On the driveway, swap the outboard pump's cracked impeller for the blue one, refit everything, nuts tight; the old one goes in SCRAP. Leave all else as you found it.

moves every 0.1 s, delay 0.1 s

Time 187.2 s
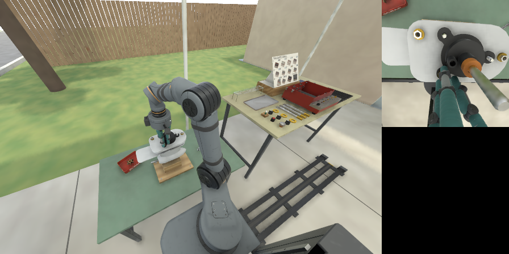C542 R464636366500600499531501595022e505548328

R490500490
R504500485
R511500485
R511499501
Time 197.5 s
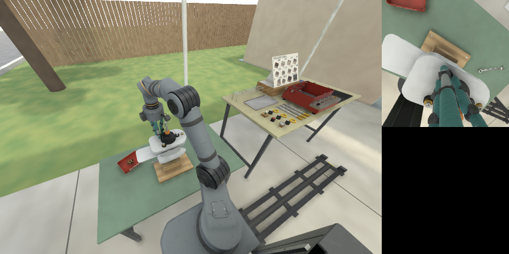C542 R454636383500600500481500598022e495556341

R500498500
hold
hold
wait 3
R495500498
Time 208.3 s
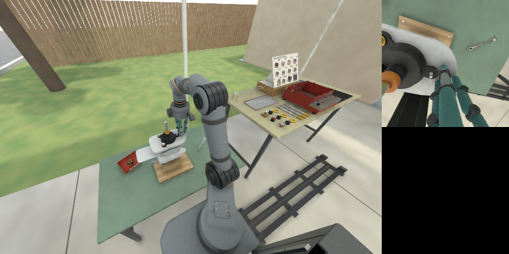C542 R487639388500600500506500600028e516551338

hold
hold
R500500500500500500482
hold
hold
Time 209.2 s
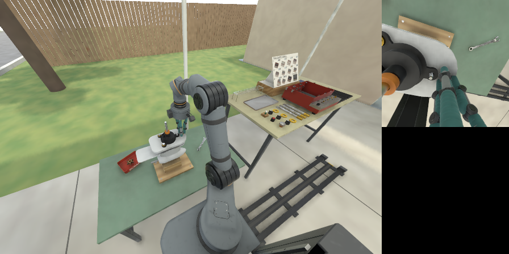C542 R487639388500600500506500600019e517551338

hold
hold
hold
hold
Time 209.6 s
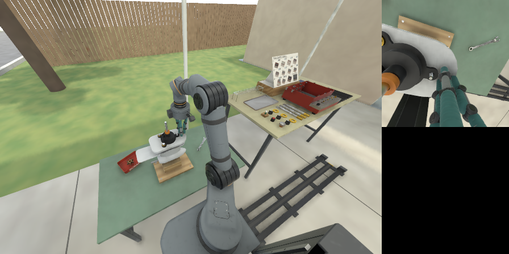C542 R487639388500600500506500600018e517551338

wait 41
R500497500
R500492500
R499485499
R496481498
R488486494
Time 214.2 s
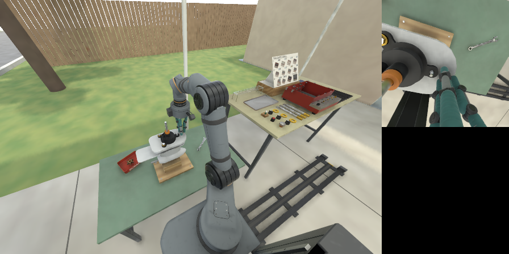C542 R487634388499600500506500600018e516550337

R481493490500500499500
R483500492
R491505495
R498507498
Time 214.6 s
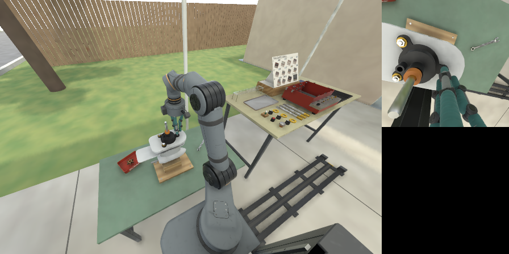C542 R481632385501600500506500600018e513550336

R500505500
R500504500
R500503500
hold
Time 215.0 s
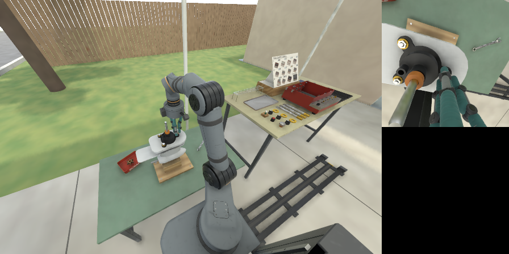C542 R480634384500600500506500600018e513550336

R500501500
hold
hold
R500502500
R500505500
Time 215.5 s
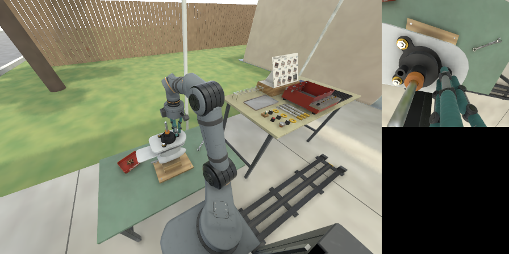C542 R480635384500600500506500600018e513550336

R500507500
R500506501500500500510
R500503500500500500506
hold
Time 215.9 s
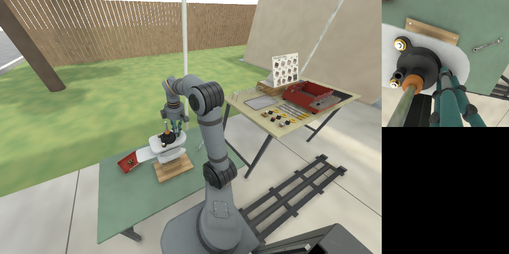C542 R480637384500600500506500600021e513551337

hold
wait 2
R500497500
R500494500500500500496
R500495500
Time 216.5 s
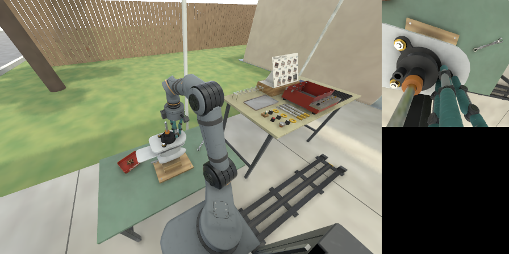C542 R480637384500600500506500600024e513551336

hold
hold
hold
R502500505
R502500509
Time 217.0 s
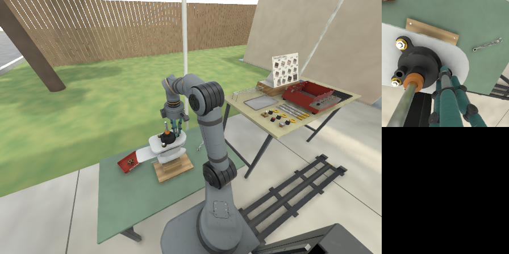C542 R480636385500600500506500600020e513551337

R495501505
R488501500
R492501492
R503500485
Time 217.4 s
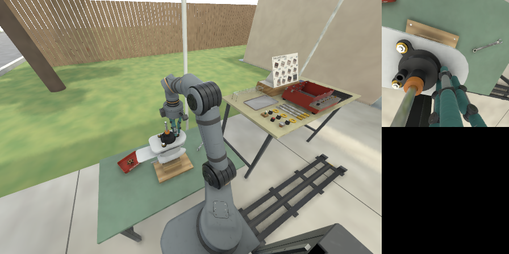C542 R478636385501600500506500600020e511551337

R511500489
R513500499
R507500512
R501500517
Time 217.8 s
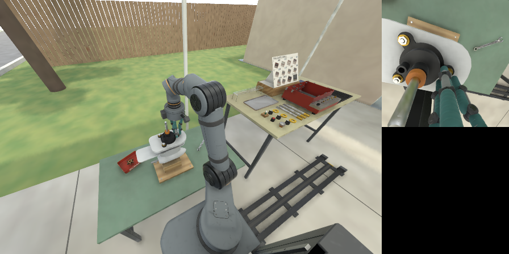C542 R482636383500600500506500600021e515550336

R491500508
R484500499
R489500492
R503500486
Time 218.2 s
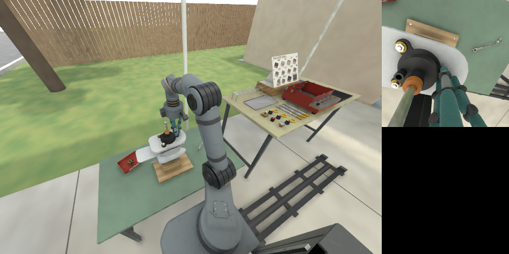C542 R479636385501600501506499600020e512551336

R511500489
R513500498
R507500512
R501500518
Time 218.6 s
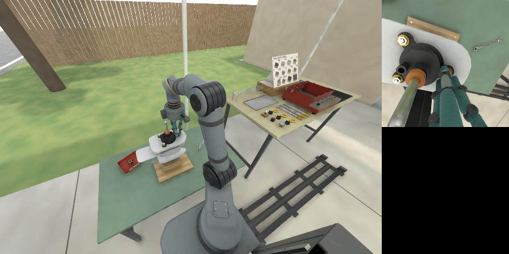C542 R482636383500600500506500600021e515550336

R491500508
R484500499
R488500492
R502500486
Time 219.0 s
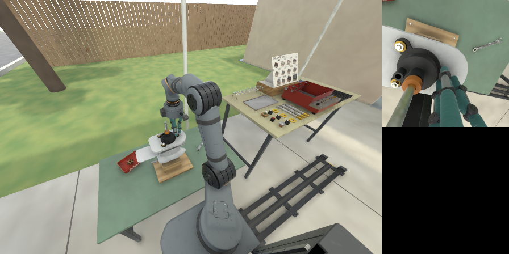C542 R479636385501600500506500600020e511551337

R511500489
R513500499
R507500512
R501500517
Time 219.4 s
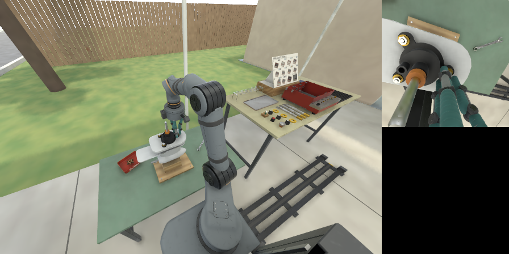C542 R482636385500600500506500600020e514550336

R491500508
R483500499
R488500492
R503500486
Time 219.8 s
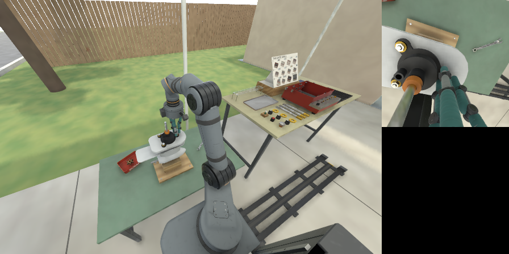C542 R479636385501600501506499600020e511551336

R511500489
R513500498
R507501512
R502501518
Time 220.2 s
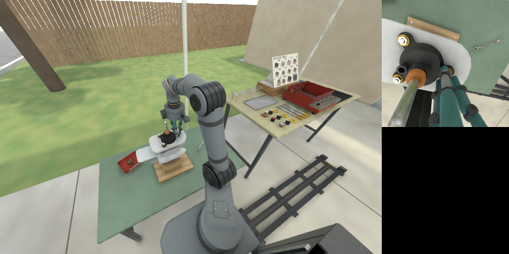C542 R482636383500600500505500600021e514550336

R492500509
R483500499
R488500492
R503500486
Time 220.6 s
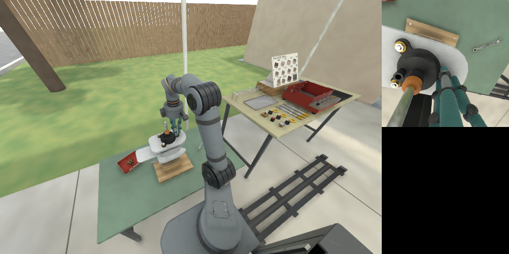C542 R479636385501600501506499600020e511551336

R511500488
R513499498
R507500513
R502500518
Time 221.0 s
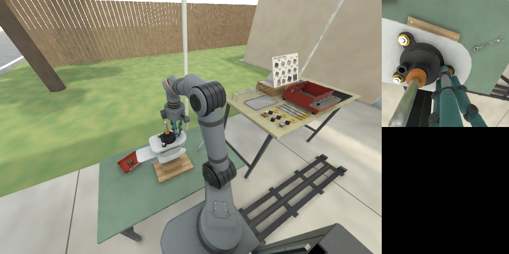C542 R482636383500600500506500600021e514550336

R491500508
R484500499
R489500492
R502500486
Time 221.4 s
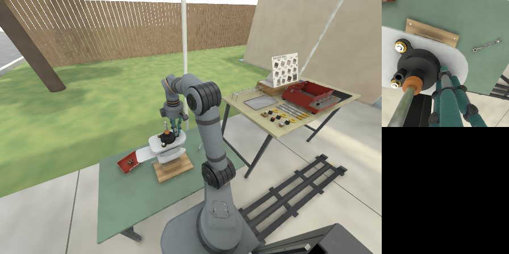C542 R479636385501600501506499600020e511551336

R505500490
R503499499
R501500506
hold
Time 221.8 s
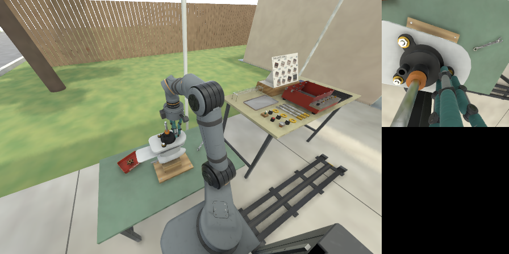C542 R480636384500600500506500600020e513550336

hold
R500499500
hold
hold
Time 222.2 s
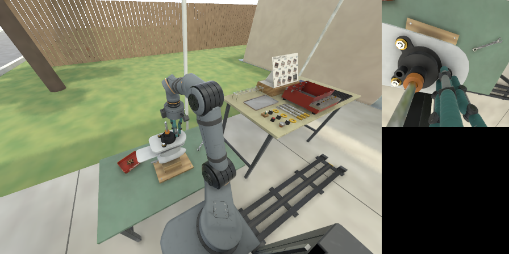C542 R480636385500600500506500600020e512550336

R501500505
R501500508
R495500504
R489500499
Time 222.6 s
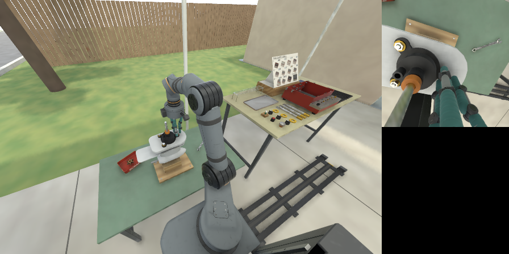C542 R480636386500600499506501600021e511551338

R492500492
R503501485
R511501489
R513500499499500501500
